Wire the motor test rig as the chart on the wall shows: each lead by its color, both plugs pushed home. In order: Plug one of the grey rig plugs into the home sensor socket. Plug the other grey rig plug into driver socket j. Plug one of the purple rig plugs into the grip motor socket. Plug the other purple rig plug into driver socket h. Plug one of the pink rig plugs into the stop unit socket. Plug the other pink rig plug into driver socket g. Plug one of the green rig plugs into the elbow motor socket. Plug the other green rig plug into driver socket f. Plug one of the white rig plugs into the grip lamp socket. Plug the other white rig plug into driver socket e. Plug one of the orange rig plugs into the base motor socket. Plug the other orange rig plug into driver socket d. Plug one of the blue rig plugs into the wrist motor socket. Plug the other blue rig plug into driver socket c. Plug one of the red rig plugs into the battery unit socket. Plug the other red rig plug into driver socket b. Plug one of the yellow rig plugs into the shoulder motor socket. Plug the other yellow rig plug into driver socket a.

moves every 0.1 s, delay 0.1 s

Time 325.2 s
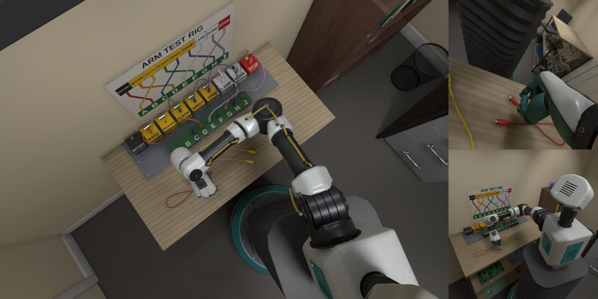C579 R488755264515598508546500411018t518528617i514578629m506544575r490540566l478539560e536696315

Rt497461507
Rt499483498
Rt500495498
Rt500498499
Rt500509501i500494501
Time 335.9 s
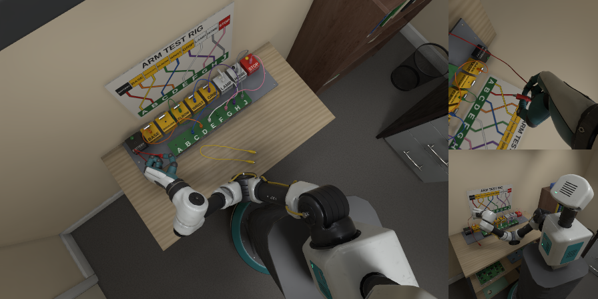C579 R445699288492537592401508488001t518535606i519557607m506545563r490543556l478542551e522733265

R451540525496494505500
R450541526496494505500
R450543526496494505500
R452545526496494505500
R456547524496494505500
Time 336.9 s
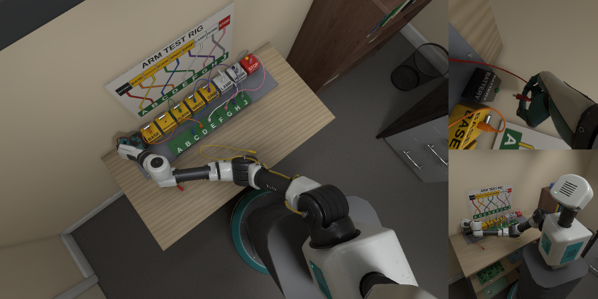C579 R404745310474545586404494474001t518535606i519557607m506545563r490543556l478542551e519728274

R499506499t501509496i501491496
R500501499t500506497i500494497
Rt500504498i500495498
hold
Rt500505498
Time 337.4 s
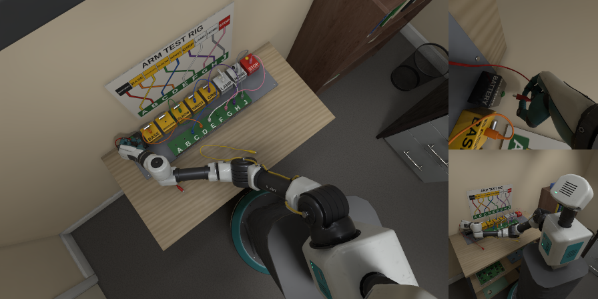C579 R404747310474545585404493474002t517535606i518557608m506545563r490543556l478542551e519728273

R501497499
hold
R501496499
hold
hold
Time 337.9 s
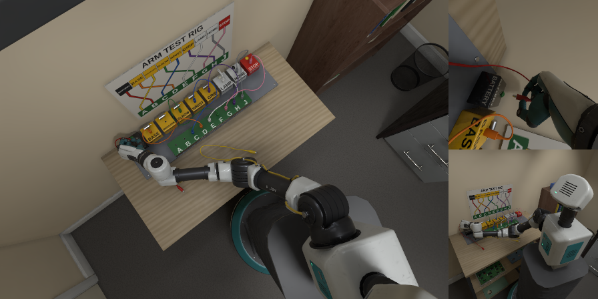C579 R404747309473545585404493474002t517535606i518557608m506545563r490543556l478542551e519728273

R502497500
hold
hold
R501498499
R502502500500500501500
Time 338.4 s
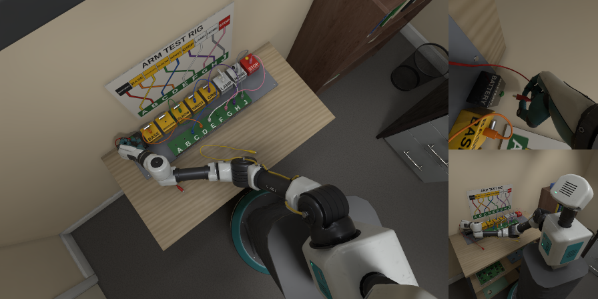C579 R404747310474545585404493474002t517535606i518557608m506545563r490543556l478542551e519728273

R503511502500502504500
R503517504499502505500
R502516502
R502509500
R502506499
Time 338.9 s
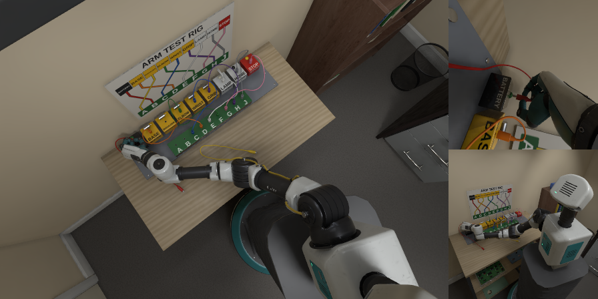C579 R404754311473544585404488476002t517535606i518557608m506545563r490543556l478542551e520729272

R502504500
R501503500
R501502499
R501502499
Rt501506497i502494496
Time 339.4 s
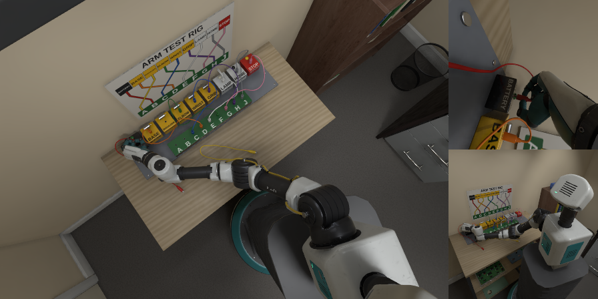C579 R404756311473544585404488475002t516535606i518557608m506545563r490543556l478542551e519729272

Rt501507497i502492496
Rt501508496i501492495
Rt502510495i501491495
Rt502511495i501490495
R502499500t503511495i502490495
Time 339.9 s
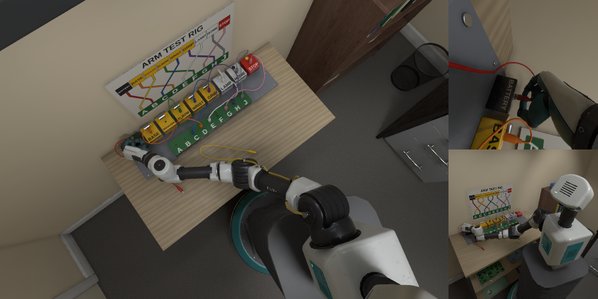C579 R404756311473544585404488475001t516535606i518557607m506545563r490543556l478542551e519729272

hold
Rt503515492i503486492l500500501
R502500498t504520488i504482488
R502502498
R502504498i504482488l501500500
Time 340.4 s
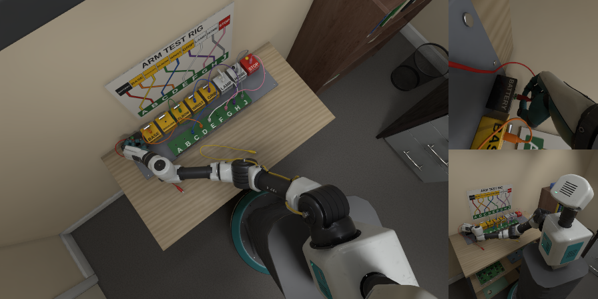C579 R404756310473544585404488475001t516535606i519557607m506545563r490543556l478542551e519729272

R502507498
R502509499499500500500
R502510499
R502508499
hold
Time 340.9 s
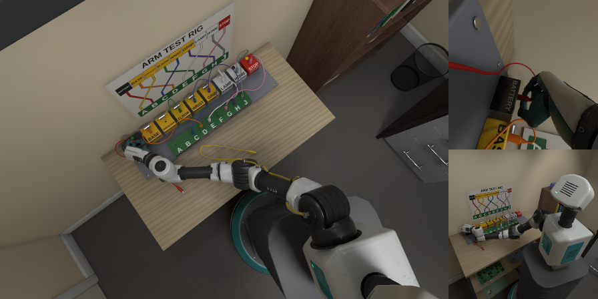C579 R404758310472544585404487475000t515536606i519557607m506545563r490543556l478542551e519729271

R501503499
R501502499
R501501499
hold
hold
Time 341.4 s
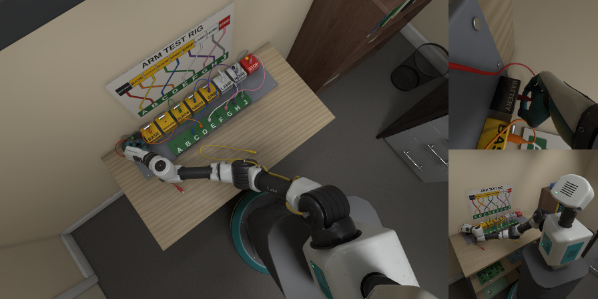C579 R404758310473545585404488475000t515536606i519557607m506545563r490543556l478542551e519729272

R501499499i504483489
R501497498t503511494i502491494m500499504r500498502l500499501
R503495493t502499499i500502499m500500507r500498506l501498505
R505492487t502493501i499508500m500499510l501498507
R507486479t501492502i499509500r500499504l501498506
R509480475t500493501m500499504r500500502l500499504
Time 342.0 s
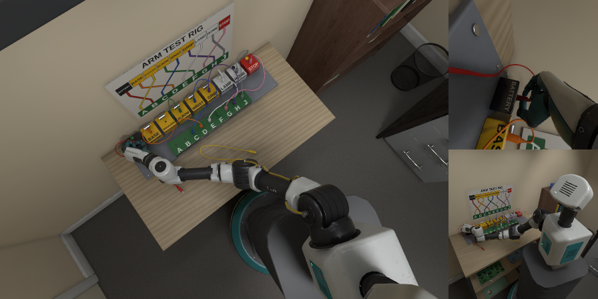C579 R405756307473545585404488475006t518532606i518562607m506544571r490541562l479540557e521731271

R514473472497499498500t500498500i500502501m500500502r500500502l500500502
R518471471492498495500r500500502
R518474475487495491500i500499500r500500502
R517481480484494488500r500500502
R517486483481492486500
